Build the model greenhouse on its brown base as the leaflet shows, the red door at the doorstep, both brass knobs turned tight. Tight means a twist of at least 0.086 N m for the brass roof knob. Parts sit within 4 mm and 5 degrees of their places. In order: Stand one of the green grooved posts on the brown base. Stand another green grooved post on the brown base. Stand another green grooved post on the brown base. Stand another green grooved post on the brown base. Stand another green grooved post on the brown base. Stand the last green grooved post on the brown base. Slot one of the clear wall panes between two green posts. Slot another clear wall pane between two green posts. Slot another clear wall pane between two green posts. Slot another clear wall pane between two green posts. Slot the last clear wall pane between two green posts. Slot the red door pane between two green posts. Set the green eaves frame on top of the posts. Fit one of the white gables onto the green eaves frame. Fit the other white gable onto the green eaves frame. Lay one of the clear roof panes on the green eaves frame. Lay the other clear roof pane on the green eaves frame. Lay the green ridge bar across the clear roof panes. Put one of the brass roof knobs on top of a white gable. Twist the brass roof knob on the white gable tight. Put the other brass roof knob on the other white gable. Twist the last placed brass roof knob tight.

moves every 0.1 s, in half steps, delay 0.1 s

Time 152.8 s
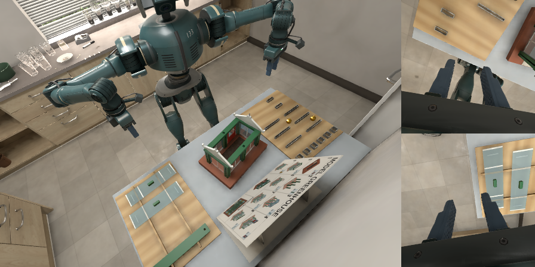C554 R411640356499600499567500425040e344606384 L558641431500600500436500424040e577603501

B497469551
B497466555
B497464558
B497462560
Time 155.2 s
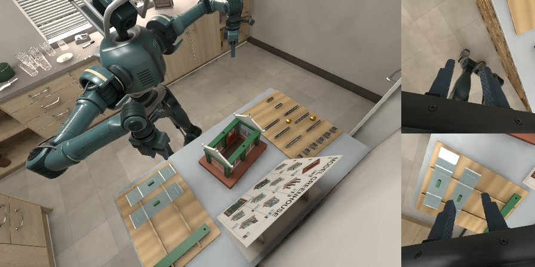C554 R442641327500600498598499479040e372606312 L520641473500600500491500400040e495603542

R476552474488474501500
R467570467484466501500
R460584459480458502500
R458592456476454500500
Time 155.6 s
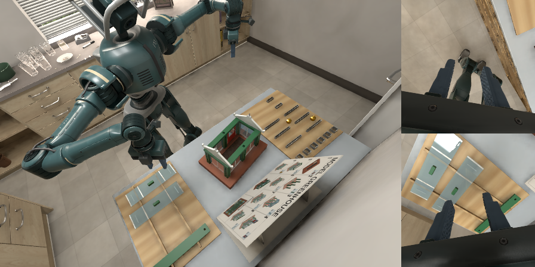C554 R436654320501599487600500502044e363609314 L520641473500600500491500400040e495603542

R458596454476452496500
R460596455475452494500
R462592455477454492500
R464588459479456490500
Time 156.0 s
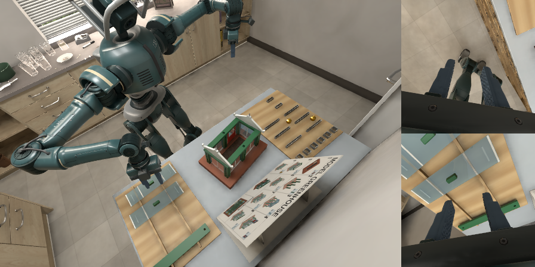C554 R429672312509596473595500532044e351611318 L520641473500600500491500400040e495603542

R469576465481462490500
R475562472485468491500
R482544480489476495500
R489528485494486497500e485502507
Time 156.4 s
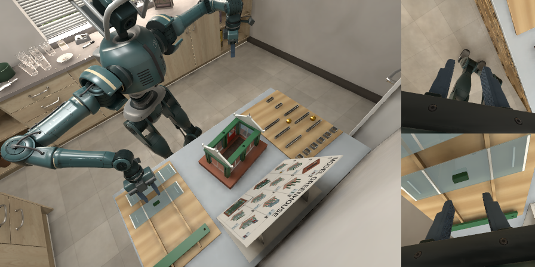C554 R422688305523591465582501557044e340608324 L520641473500600500491500400040e495603542

R493514493498494496500
R500504496500498498500
hold
hold
